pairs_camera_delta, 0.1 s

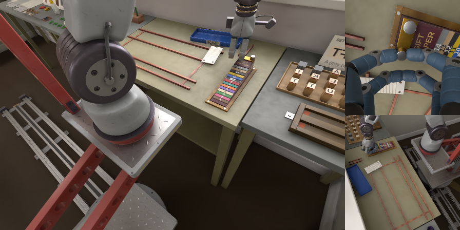R 242 -221 631, 13 61 78, -36 77 -53, 10, tips 18 -13 130, 18 13 131, -18 5 129, -18 -5 129. Base. Camera 1225, -11 -61 -78

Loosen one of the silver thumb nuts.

position x=-1 y=+3 z=+0 rotation rx=-1.1 ry=-5.2 rz=-6.0 grip=-10 thumb thumb_x=+0 thumb_y=+19 thumb_z=-14 index index_x=+0 index_y=-29 index_z=-22 middle middle_x=+0 middle_y=-25 middle_z=-21 ring ring_x=+0 ring_y=+25 ring_z=-21 | base forward=+0 left=+0 turn_left=+0.0
